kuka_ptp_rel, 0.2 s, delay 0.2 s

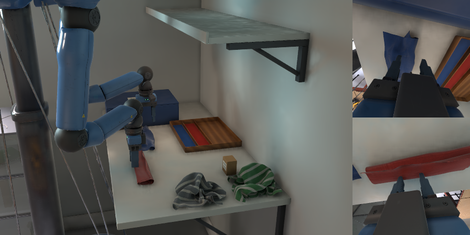R joints -42 -21 116 1 -97 47, 241 -62 30, -3 0 -100, -8 -100 0, 43. L joints 8 -9 116 0 -107 78, 370 254 80, 0 0 -100, 100 -8 0, 51. Torso joints 746. Base. Camera 14 -1373 709, 28 89 -35, 95 -30 -1

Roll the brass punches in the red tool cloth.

R: PTP_REL {A1 -0.49, A2 -0.35, A3 0.41, A4 1.00, A5 -0.96, A6 0.68}
R: GRIP(55.4)
